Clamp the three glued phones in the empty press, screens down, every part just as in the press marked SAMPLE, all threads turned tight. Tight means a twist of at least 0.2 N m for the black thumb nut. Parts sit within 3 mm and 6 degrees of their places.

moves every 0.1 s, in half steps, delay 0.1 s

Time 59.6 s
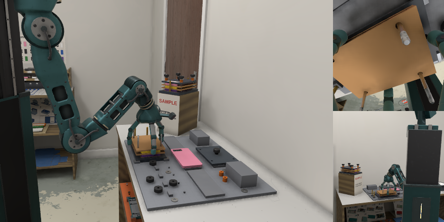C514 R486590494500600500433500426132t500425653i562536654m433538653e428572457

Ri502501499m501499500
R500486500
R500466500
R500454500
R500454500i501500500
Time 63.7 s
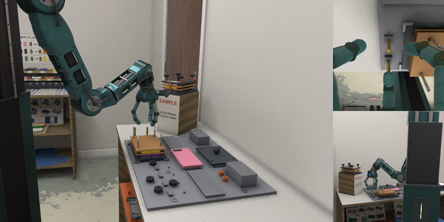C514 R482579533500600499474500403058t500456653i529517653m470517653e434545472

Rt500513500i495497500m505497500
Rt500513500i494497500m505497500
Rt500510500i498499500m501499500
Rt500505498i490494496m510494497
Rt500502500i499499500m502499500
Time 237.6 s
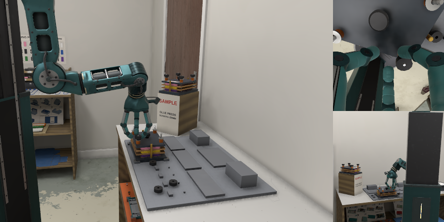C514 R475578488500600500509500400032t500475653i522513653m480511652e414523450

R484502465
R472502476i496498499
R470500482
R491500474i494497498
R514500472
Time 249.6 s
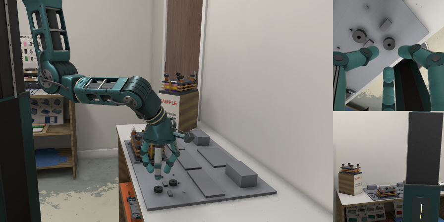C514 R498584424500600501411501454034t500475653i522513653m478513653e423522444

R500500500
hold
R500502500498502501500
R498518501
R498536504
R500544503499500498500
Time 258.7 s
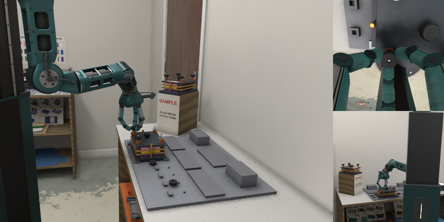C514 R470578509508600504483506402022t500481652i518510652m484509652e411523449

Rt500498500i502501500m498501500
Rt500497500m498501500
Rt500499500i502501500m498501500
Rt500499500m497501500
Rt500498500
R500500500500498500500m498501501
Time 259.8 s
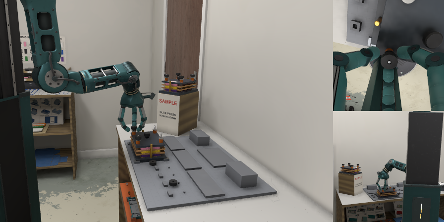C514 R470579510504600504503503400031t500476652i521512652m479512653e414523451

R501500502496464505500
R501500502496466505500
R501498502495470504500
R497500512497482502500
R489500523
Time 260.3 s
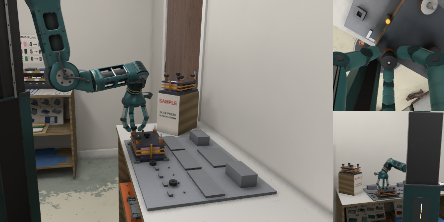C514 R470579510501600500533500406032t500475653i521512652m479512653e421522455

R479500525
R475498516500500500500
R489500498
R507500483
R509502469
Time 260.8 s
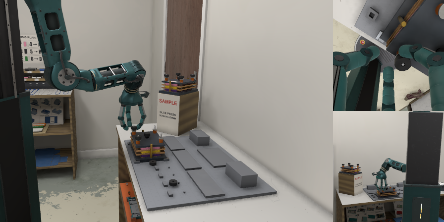C514 R467579513501600500534500406034t500475653i523513653m479512653e421522456

R499502461i497498499
R481502467
R474500474
R493500473i494497498
R517500473
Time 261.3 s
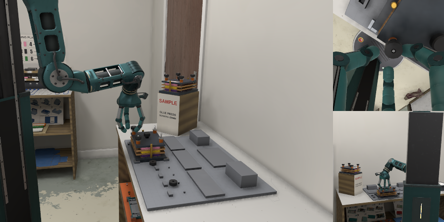C514 R466579506500600500534500406035t500475653i525514654m479512653e417522453

R524500495
R520502520i501500500
R526500526
R536500519
R538500502t500502499
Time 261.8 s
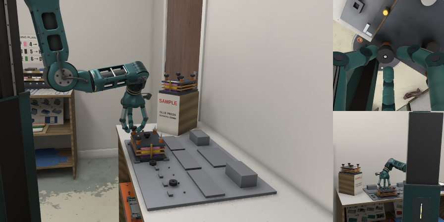C514 R471579507500600500534500406033t500473654i520512652m479512653e420522455

R535500490
R525500507t500504498
R511498529t500505498
R492498523
R476500508t500500501
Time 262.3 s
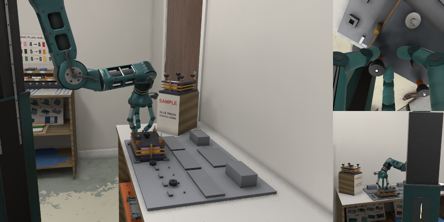C514 R477579510500600500534500406032t500476652i521512652m478513653e426521458

R464500509
R465500520m502499499
R481500531
R493500535m504497498
R483498517m506497498
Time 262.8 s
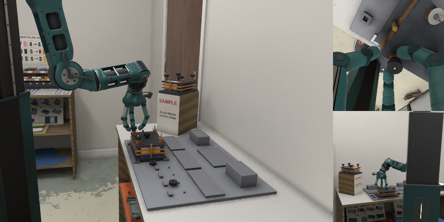C514 R470579514500600500534500406034t500476653i521512652m475514653e423521458

R471500494
R482500478
R504500472m499500500
R508500467
R497502462
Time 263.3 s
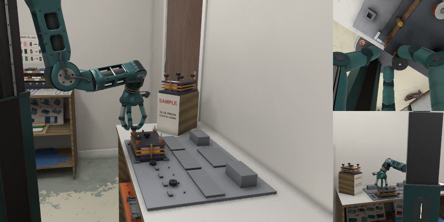C514 R468578512501600501534500406032t500476653i522513653m480511652e421522456

R481502467
R474502474
R492502471i495497499
R517502473i493496498
R525500494i496498499
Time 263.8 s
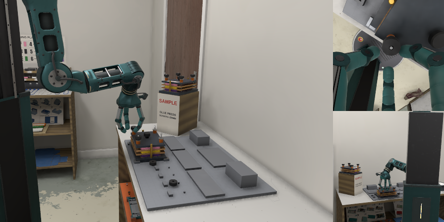C514 R466579504500600501534500406032t500476653i522513653m479512652e416522452

R520500520i499500500
R524500527t500500499i501501500
R536500519
R540500501
R535500490
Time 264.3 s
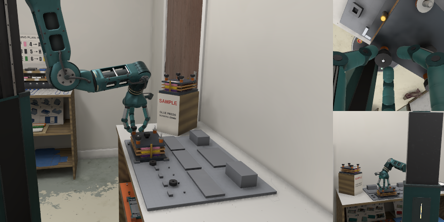C514 R472579508500600500534500406033t500473653i521512652m479512652e422522456

R525498507t500504499
R511498529t500505498
R492498526t500503499
R476500508t500500501
R464500509t500499501m501500500
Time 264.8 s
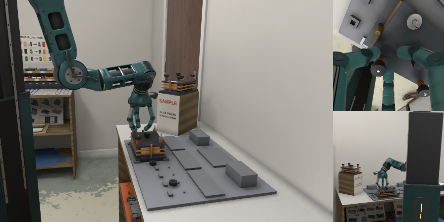C514 R476579510500600500534500406032t500477652i521512652m478513652e426521459

R464500521
R479500532m503498500
R493500535m504497499
R485500516m506497499
R471500494
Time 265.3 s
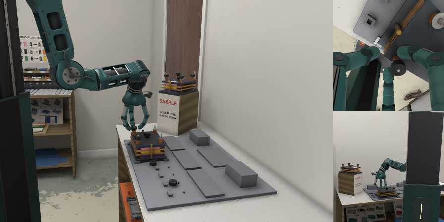C514 R470579516500600500534500406034t500476653i521512652m477513653e424521459

R482500478
R504500472m499500500
R508500467
R497502462
R481502467i498499500
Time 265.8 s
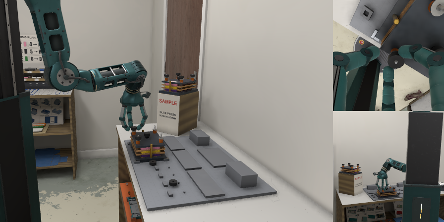C514 R468578511501600501534500406033t500476653i523514653m480512653e421522456

R474502474
R492502471i495497499
R517500473i493496498
R524500495i496498499
R520502520i500500499
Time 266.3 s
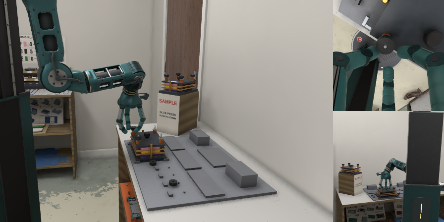C514 R468579504500600501534500406031t500475653i520512652m479512653e417522453

R526500526i501501500
R536500519
R538500502
R534500485t500503499
R521500485t500504499
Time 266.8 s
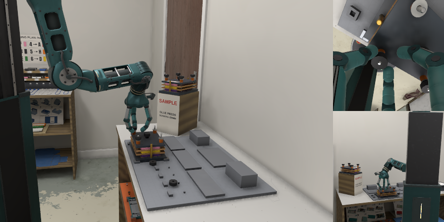C514 R474579507500600500534500406034t500472654i521512652m479512653e423522456

Rt500505498
Rt500506498
Rt500506498
Rt500506498
R500500500t500506498
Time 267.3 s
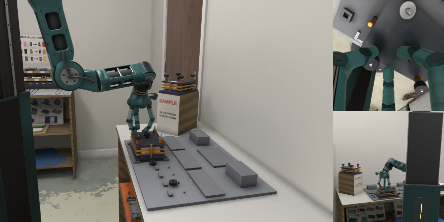C514 R476579506500600500534500406033t500474653i521512652m479512653e425521457

R503498518t500506498
R503498535
R490498527t500501500
R475500506t500497501
R464500509t500496501
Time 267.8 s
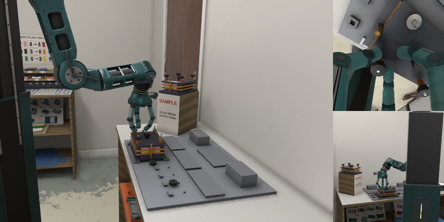C514 R476579510500600500534500406031t500479651i521512652m477513653e426521459

R465500520m502499499
R479500532
R493500535m504497498
R485500516m505497498
R471500494m505497498
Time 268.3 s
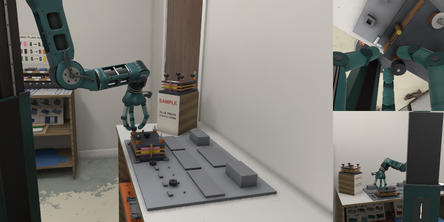C514 R470579516500600500534500406034t500476652i521512652m476514653e424521459

R482500478
R504500472m500500501
R508500467m499501501
R497502462
R481502467
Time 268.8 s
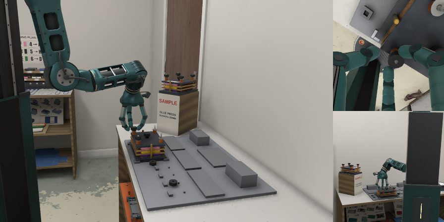C514 R468578511501600501534501406033t500476652i523514653m480512652e421522456

R474502474
R492502471i495497499
R517500473i494496498
R524500495
R520502520i499500500
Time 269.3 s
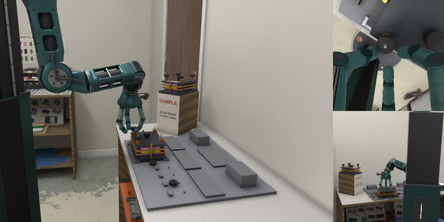C514 R468579504500600501534500406031t500475652i520512652m479512652e417522453

R526500526i501501500
R536500519
R538500502t500502500
R535500490
R525500507t500504499
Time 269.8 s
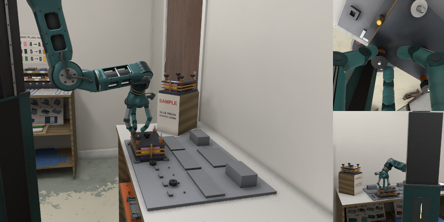C514 R474579507500600500534500406034t500472653i521512652m479512652e423522456

R511500529t500505499
R490498524
R473498507t500500499
R464500509t500499500
R466500522
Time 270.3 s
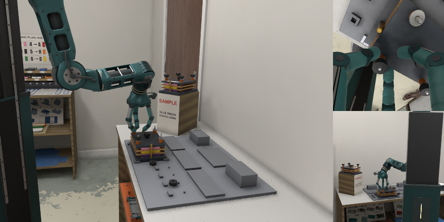C514 R474579510500600500534500406033t500477652i521512652m477513653e425521458

R482498533
R493500535m504498498
R483500517m505497498
R469500495m506496498
R480500480m503498499
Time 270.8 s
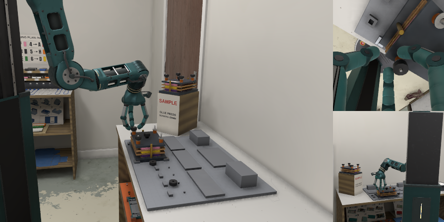C514 R468579516500600500534500406032t500476652i521512652m479512652e423521458

R504498472m500500501
R510500466
R499502461
R481502467m499500500
R474500474i496498499
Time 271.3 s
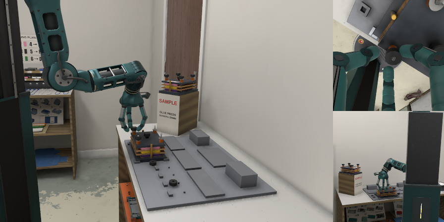C514 R468579509500600501534500406034t500476652i524514653m479512653e420522455

R491500474i495497499
R518500474i494496499
R525502494
R520502520i499500500
R524500527i501501500
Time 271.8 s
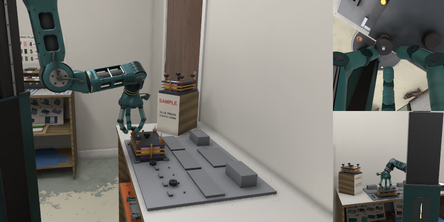C514 R468579504499600500534500406030t500476652i519511652m479512653e418522453

R536500519
R541500502
R539500492
R525500507t500504499
R511498529t500505498
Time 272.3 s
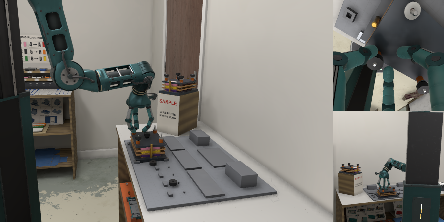C514 R476579507500600500534500406033t500473653i521512652m479512653e424521457

R490498524t500502499
R473500507t500500499
R464500509t500499500
R464500521t500499501
R474500536501500502500m502499499
